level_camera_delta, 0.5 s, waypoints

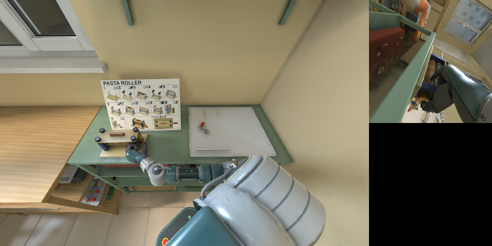R -252 572 330, -19 20 96, -98 -10 -17, 40, tips 15 9 124, 14 85 125, 6 44 74, -10 40 66, -22 39 59. Base. Head -39 50. Camera 619, 0 77 64, 100 0 0

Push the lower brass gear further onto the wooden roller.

R501501517501499499479t500512500i501488500m500500500r500500501l500500499 B500500500
